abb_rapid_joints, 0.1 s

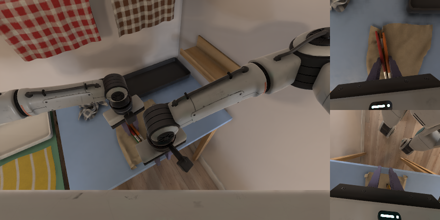R joints 86 8 -111 114 77 -73 79, 286 8 58, 0 0 -100, -50 87 0, 29. L joints 65 35 -89 102 67 -81 -73, 417 138 15, 0 0 -100, 63 -78 0, 28. Torso joints 376. Base. Head 0 56. Camera 141 0 573, 56 0 -83, 0 -100 0
T_ROB_R: MoveAbsJ [85.8,8.2,-110.7,114.2,76.9,-72.8,79.0], vmax, fine, tool0;
T_ROB_R: g_MoveTo 29.1;
T_ROB_L: MoveAbsJ [64.7,35.3,-88.8,101.6,66.8,-81.5,-73.2], vmax, fine, tool0;
T_ROB_L: g_MoveTo 28.4;
Set_torso [375.8];
Set_base [0.0,0.0,0.0];
Set_head [0.0,55.9];

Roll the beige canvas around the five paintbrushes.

T_ROB_L: MoveAbsJ [64.8,35.3,-88.7,101.7,66.8,-81.6,-73.2], vmax, fine, tool0;
T_ROB_L: g_MoveTo 24.5;
Set_base [-0.2,0.0,0.0];
